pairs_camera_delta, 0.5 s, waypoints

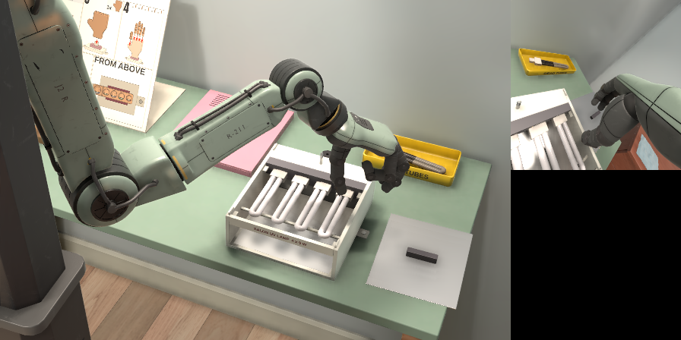R 197 22 1357, 7 81 58, 98 -15 9, 61, tips 19 12 149, 30 92 150, 8 91 150, -13 48 80. Base. Camera 1017, 1 -77 -64

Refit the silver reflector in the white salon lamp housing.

position x=+52 y=+19 z=-20 rotation rx=+1.5 ry=-16.2 rz=-11.9 grip=-29 thumb thumb_x=+0 thumb_y=+17 thumb_z=+0 index index_x=+0 index_y=-12 index_z=+0 middle middle_x=+0 middle_y=-11 middle_z=+0 ring ring_x=+0 ring_y=+0 ring_z=-1 | base forward=+0 left=+0 turn_left=+0.0
